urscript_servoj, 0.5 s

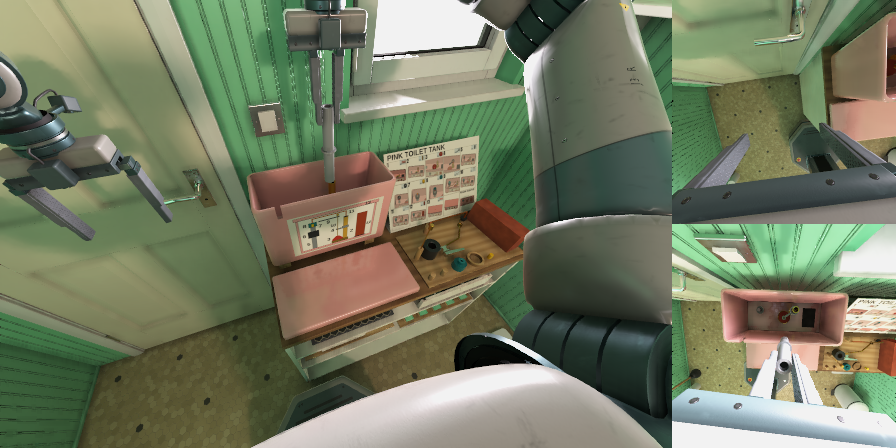R joints 118 33 -92 91 -65 103 -113, 595 -176 1265, -1 0 -100, -11 -99 0, 25. L joints 105 49 -89 110 -77 98 -118, 554 263 1134, 0 0 -100, 0 -100 0, 128. Torso joints 746. Base. Head -20 48. Camera 131 -27 1469, 63 -23 -75, -34 -94 0
servoj([2.0680, 0.5741, -1.6116, 1.5850, -1.1391, 1.7890, -1.9757]) # right
rq_move(205) # right
servoj([1.8308, 0.8551, -1.5513, 1.9218, -1.3368, 1.7134, -2.0555]) # left
rq_move(0) # left
set_torso([0.746])
set_base([0.000, 0.000, 0.0000])
set_head([-0.3475, 0.8382])

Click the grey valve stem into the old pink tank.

servoj([2.0140, 0.2363, -1.6508, 1.1495, -1.1844, 1.7576, -2.0835]) # right
rq_move(255) # right
servoj([1.8301, 0.8554, -1.5511, 1.9230, -1.3369, 1.7121, -2.0546]) # left
set_torso([0.747])
set_base([0.000, 0.000, -0.0003])
